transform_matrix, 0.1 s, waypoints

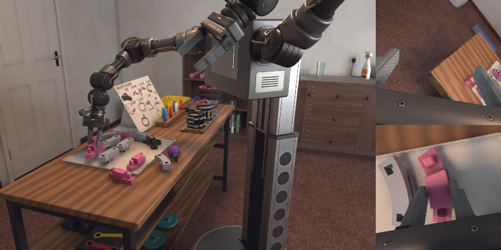R 617 -312 82, 22 27 -94, 78 -63 0, 33. L 420 376 521, 73 -16 -66, -3 -98 21, 110. Base. Camera 698 1062 597, -35 -88 -31, -93 37 0
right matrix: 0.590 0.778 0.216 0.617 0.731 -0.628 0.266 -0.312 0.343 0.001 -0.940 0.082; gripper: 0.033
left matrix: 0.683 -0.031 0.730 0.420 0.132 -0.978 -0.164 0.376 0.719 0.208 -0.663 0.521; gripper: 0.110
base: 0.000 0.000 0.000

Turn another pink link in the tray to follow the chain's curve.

right matrix: 0.248 0.965 0.088 0.637 0.907 -0.263 0.329 -0.320 0.340 -0.001 -0.940 0.109; gripper: 0.000
left matrix: 0.682 -0.031 0.730 0.420 0.132 -0.977 -0.165 0.375 0.719 0.209 -0.663 0.521
